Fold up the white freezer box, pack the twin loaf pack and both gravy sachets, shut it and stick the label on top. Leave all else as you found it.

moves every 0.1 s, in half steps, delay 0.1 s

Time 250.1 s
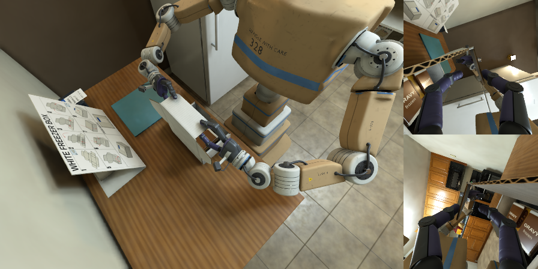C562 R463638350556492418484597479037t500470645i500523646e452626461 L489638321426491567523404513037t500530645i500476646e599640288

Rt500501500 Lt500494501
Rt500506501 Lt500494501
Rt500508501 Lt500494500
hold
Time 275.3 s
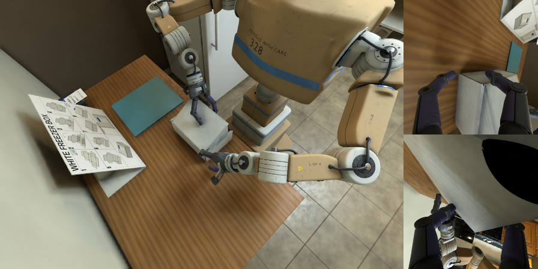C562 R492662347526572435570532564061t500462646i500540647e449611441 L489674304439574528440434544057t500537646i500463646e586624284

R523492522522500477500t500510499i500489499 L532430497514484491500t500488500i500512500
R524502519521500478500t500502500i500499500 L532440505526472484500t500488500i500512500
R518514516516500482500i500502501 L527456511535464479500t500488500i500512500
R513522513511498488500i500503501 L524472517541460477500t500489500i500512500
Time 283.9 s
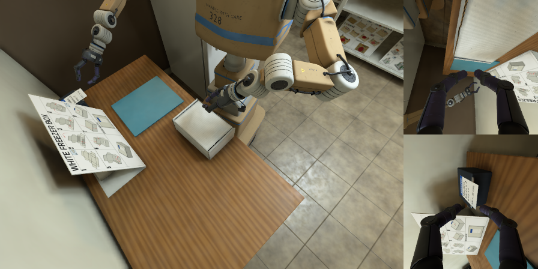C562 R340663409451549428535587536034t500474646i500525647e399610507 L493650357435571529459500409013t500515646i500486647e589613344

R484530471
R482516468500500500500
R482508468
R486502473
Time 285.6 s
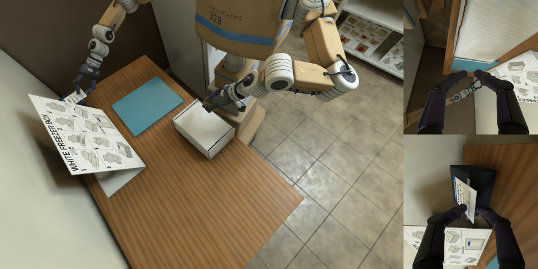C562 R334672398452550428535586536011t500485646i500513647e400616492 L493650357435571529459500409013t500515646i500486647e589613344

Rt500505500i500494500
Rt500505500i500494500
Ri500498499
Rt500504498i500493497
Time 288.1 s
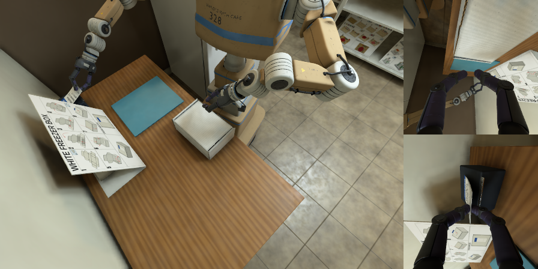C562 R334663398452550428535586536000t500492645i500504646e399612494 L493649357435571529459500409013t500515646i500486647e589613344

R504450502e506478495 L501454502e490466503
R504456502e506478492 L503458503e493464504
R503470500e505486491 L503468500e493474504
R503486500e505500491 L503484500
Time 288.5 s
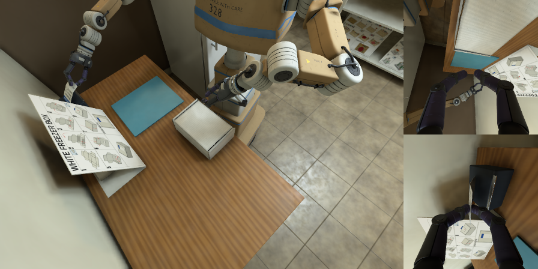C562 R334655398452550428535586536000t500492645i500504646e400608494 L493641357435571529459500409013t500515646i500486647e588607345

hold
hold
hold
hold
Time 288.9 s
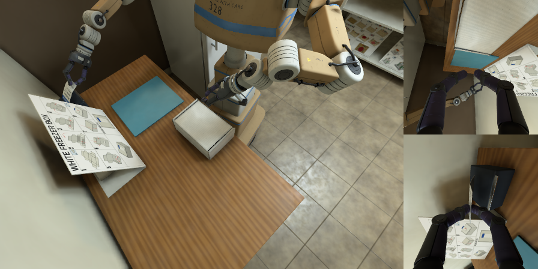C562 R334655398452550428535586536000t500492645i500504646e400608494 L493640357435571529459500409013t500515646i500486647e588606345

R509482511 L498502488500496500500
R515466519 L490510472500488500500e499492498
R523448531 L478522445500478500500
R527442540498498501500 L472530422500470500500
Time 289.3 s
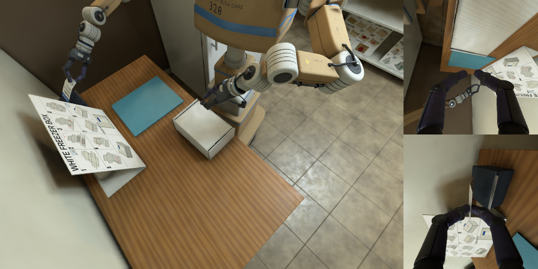C562 R335651400451549428535587536000t500492645i500504646e400606497 L491642353434571525464500407013t500515646i500486647e588605345

R540446558 L466538411500466500500
R551456575 L467538413498464501500
R565478592 L474528433498472501500
R577496600 L486516457498480501500
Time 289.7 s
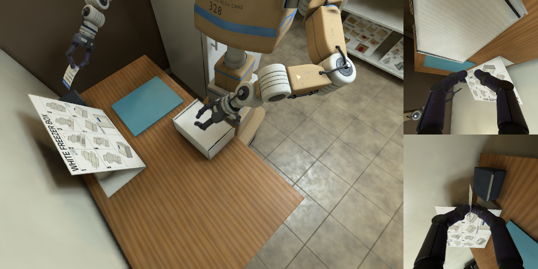C562 R343641413451549428535587535000t500492645i500504646e401601513 L484649335430571510486501401013t500515646i500486647e584607345

R598506588500496500500 L492506478
R612504558500492500500
R618504505502488499500
R616502459500484497500
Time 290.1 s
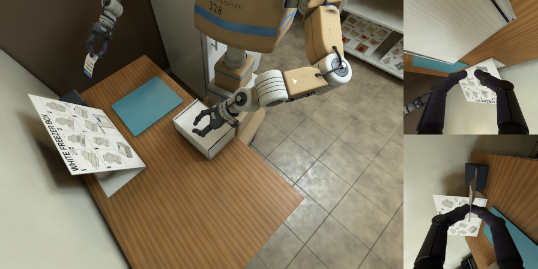C562 R363642428453549426533587536000t500492645i500504646e408592532 L482651331429571506492500400013t500515646i500486647e582608346

R614500427499482498500
R609496418500484500500t500511495i500488494
R606496415500484500500
R608496414500484500500e470538413
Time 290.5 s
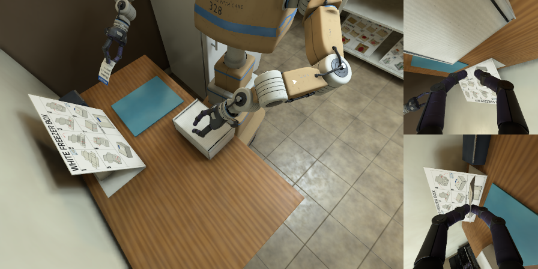C562 R385642414462549422530587540000t500493645i500504646e405596527 L482651331429571506492500400013t500515646i500486647e582608346

R605494417500484500500
R605494417500484500500
R606496415500484500500
R606496415500484500500
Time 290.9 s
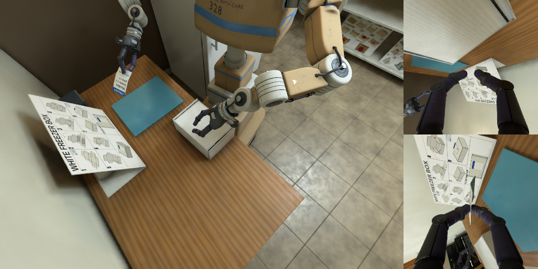C562 R407642396471549418525587543000t500493645i500505646e400604509 L482651331429571506492500400013t500515646i500486647e582608346

R603496418500484500500
R603494418500486500500
R605494417500486500500e525508373
R605494417500484500500
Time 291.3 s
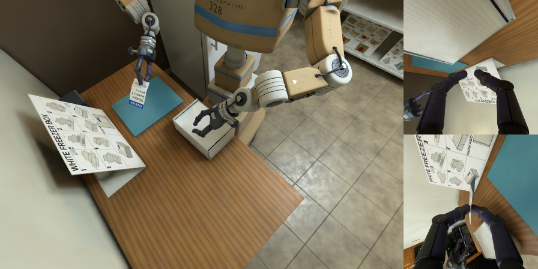C562 R428642379480549415521587545000t500493645i500505646e402610484 L482651331429571506492500400013t500515646i500486647e582608346

R605496417500484500500
R603496418500484500500
R599496422500486500500
R591496431500486500500
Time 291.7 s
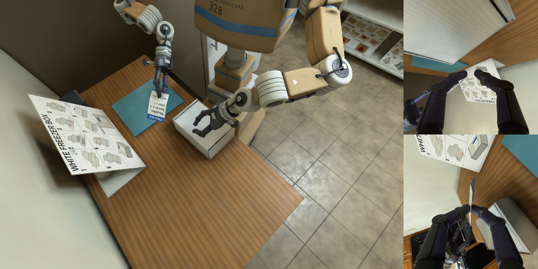C562 R450642362489549413515587547000t500493645i500505646e411611461 L482651331429571506492500400013t500515646i500486647e582608346

R571496447500490500500
R541496469500494500500
R520496486500496500500
hold
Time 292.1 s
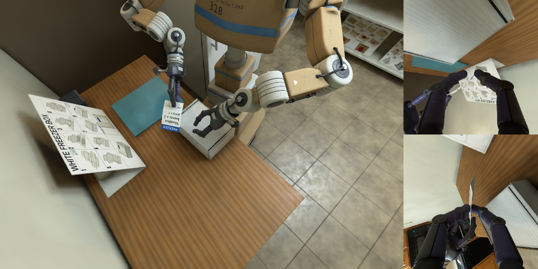C562 R463642351494549413512587549000t500493645i500505646e420611448 L482651331429570506492500400013t500515646i500486647e582608346

hold
R498496504
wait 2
R498496504
R495496507
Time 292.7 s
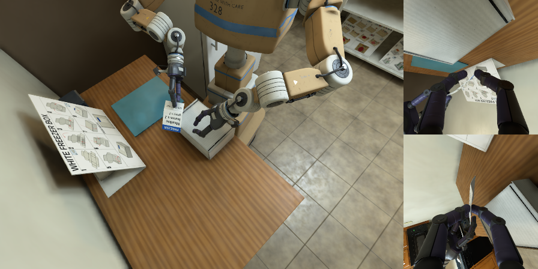C562 R463642351495549413512587549000t500493645i500505646e420611448 L482651331429570506492500400013t500515646i500486647e582608346

L499496506
R499498506
hold
hold
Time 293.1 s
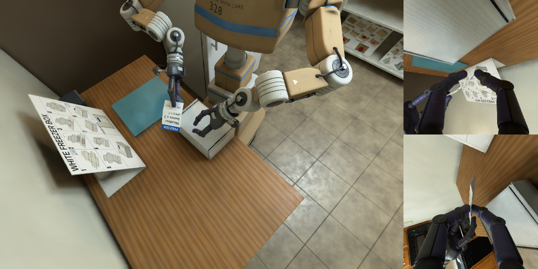C562 R462642352495549413512587549000t500493645i500505646e420611448 L482651331429570506492500400013t500515646i500486647e582608346

R500496503
B498505495
B496514487
B494524478
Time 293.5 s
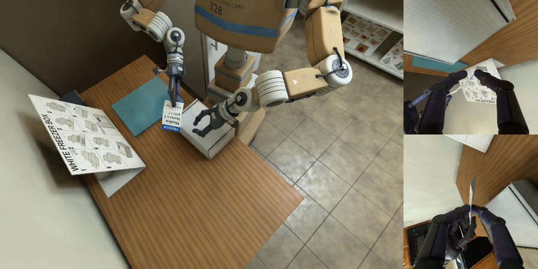C562 R462642352495549413512587548000t500493645i500505646e420611449 L482651331429571506492500400013t500515646i500486647e582608345

B492532470
B490541461
B488549454
B487555449
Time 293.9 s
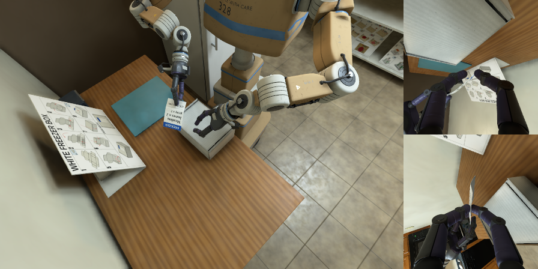C562 R465642354488549414516587547000t500493645i500505646e432611453 L483651331430571512483500401013t500515646i500486647e584608337

B486561443
B486562442
B485565439
B485565440
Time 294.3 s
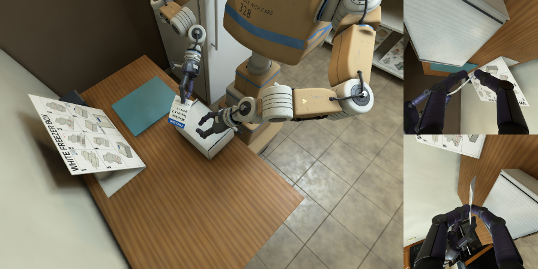C562 R472642355474549417523587544000t500493645i500505646e454611459 L486651331433571523468500405013t500515646i500486647e587608321

B485563441
B486562443
B487556448
B488551453
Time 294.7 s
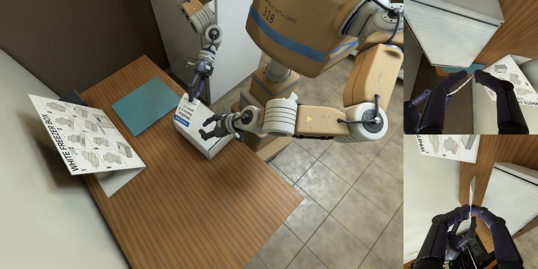C562 R480642356461549422530587540000t500493645i500505646e479611462 L490651329437570533453500412013t500515646i500486647e587608303

B490542461
L499496506 B492534469
B493525477
B496515486
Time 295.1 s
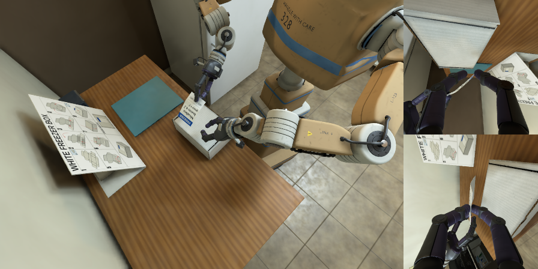C562 R485642356452549428535587536000t500493645i500505646e497611461 L492651328442570541443500418013t500515646i500486647e585608291

hold
hold
hold
hold
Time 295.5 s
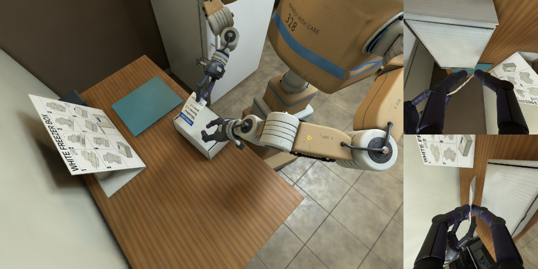C562 R486642356450549429535587535000t500493645i500505646e500611461 L492651328443571542441500419013t500515646i500486647e584608288

hold
hold
hold
R503508497
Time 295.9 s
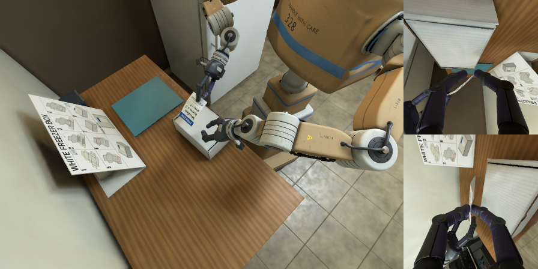C562 R486642356450549429535587535000t500493645i500505646e500611460 L492651328443570542441500419013t500515646i500486647e585608288

R506520492
R511532488
R513538487 L501498504
R511540491499500498500 L495502512
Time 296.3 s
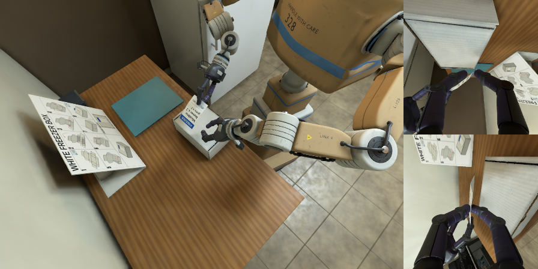C562 R487645354450549429535587535000t500493645i500505646e501613459 L492651328443570542441500419013t500515646i500486647e585608288

R510536500 L485512523
R509534508 L469524541
R510532512 L456536557
R510530512 L456536560
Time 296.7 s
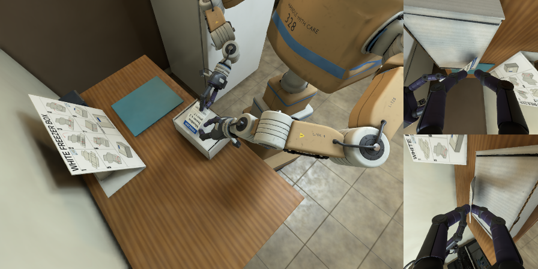C562 R489654353450550429536586535000t500493645i500505646e502616459 L488654332443570542441500419013t500515646i500486647e581609291

R512528511 L464532550498498501500
R510524510 L477530532
R509520508498500501500 L487530519
R505512506 L496530508
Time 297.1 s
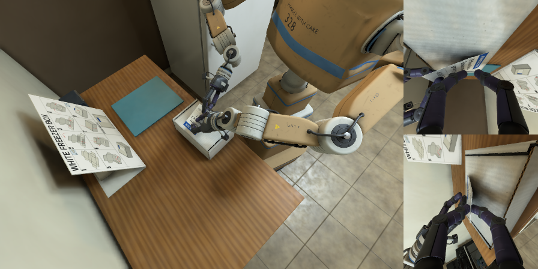C562 R491660355451550429536586535000t500493645i500505646e503618461 L480662342443571542441500419013t500515646i500486647e574612300

L501526504
L503518500
L504512502
Lt500501500
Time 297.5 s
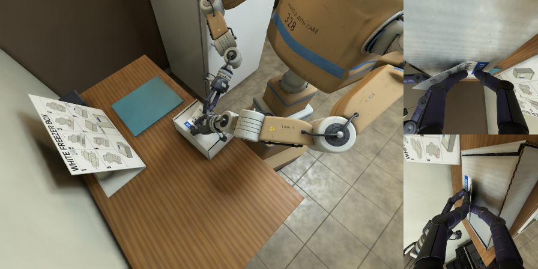C562 R491662355450549428536587535000t500493645i500505646e503618461 L479667342442570542441500419012t500514646i500487646e573615301

Li500498501
L504508502
hold
hold
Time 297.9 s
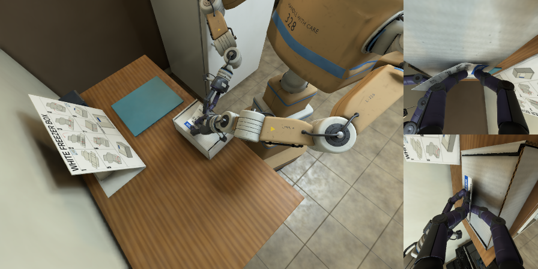C562 R491662355450549428536587535000t500493645i500505646e503618461 L479667342442570541442499419011t500514646i500487646e573615301

Lt500502501i500497501
R502498499
R503498497
hold
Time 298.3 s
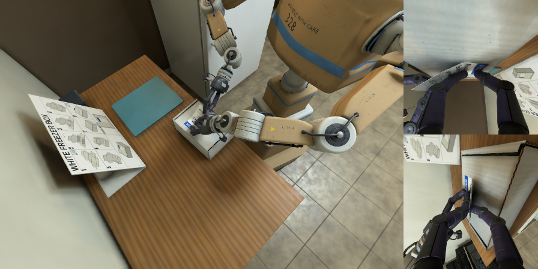C562 R491662355450549428536587534000t500493645i500505646e503618461 L479667342442570541442499419011t500514646i500487646e573615301

Li500496501
Lt500503501
hold
Rt500506498i500494498 Li500496502
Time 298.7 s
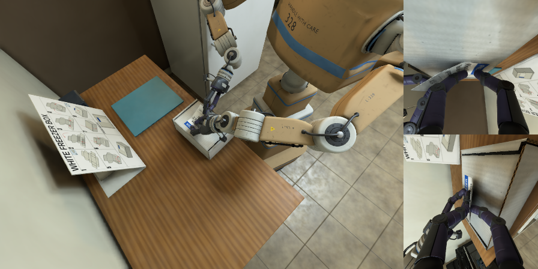C562 R491662355450549428536587534000t500493645i500505646e503619461 L479667342442570541442499419011t500514645i500487646e573615301

Rt500499500i500499500 Lt500503502i500495502
Rt500498500i500502500
Rt500496500i500504500 Lt500504502
Rt500491500i500511500
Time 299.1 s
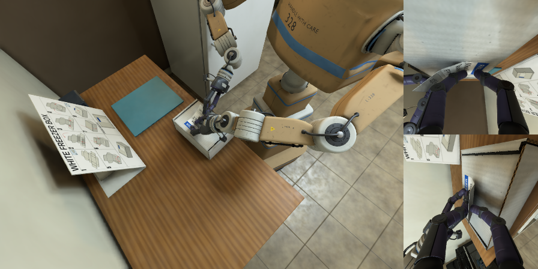C562 R491662355450549428536587534000t500491646i500505646e503619461 L479667342442570541442499419013t500514646i500485647e573615301

Rt500492500i500513500
Ri500512500
Ri500509500 Lt500505502
hold
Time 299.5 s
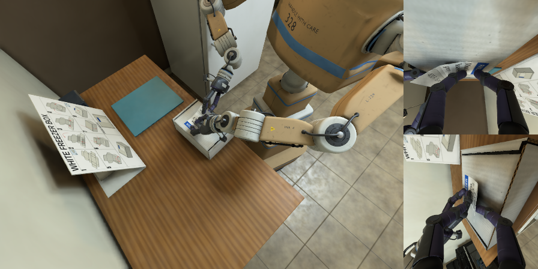C562 R491662355450549428536587534018t500483646i500517646e503619461 L479667342441570541442499419013t500514646i500485647e573615301

hold
Ri500501501 Li500498501
Ri500500501 Li500498500
Ri500499501 Lt500505502
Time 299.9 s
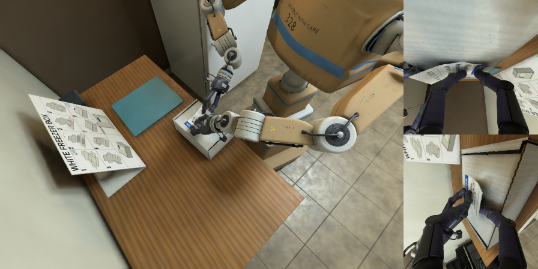C562 R491662355450549428536587534022t500482646i500521646e503619461 L479667342442570541442499419014t500514646i500484647e573615301

hold
Ri500498500 L506508501t500505502i500499500
Ri500497500
Lt500505502i500501500
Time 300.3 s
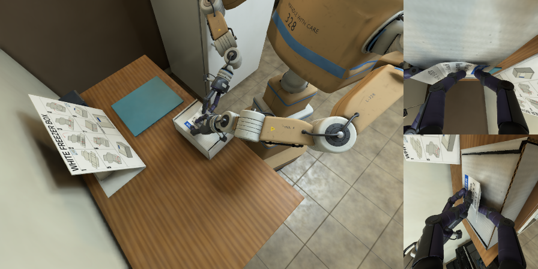C562 R491662355450549428536587535021t500482646i500520647e503619461 L479667342441570541442499419015t500515646i500483647e573615301

R503496503i500497500
R505496506 Li500502500
R509496508
R510496510
